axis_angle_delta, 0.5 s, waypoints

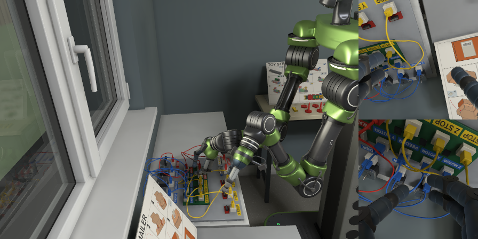R 607 143 131, 52 -5 -85, -38 88 -28, 23, tips 0 -20 145, 12 19 146, -12 20 147. L 494 333 207, 39 -10 -91, 36 93 6, 84, tips 0 51 145, 12 -50 147, -12 -50 146. Base. Camera 594 1196 877, 6 -90 -44, -100 -3 -8

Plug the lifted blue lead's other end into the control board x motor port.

right position: -5.7 -11.7 4.9; rotation: 0.62 0.44 0.64 18.1; gripper: 2.2; thumb: 0.0 0.0 0.0; index: 0.0 0.0 0.0; middle: 0.0 0.0 0.0
left position: -0.3 -8.4 0.9; rotation: 0.97 0.22 -0.12 9.1; gripper: 8.5; thumb: 0.0 0.0 0.0; index: 0.0 0.0 0.0; middle: 0.0 0.0 0.0
base: 0.0 0.0 0.0
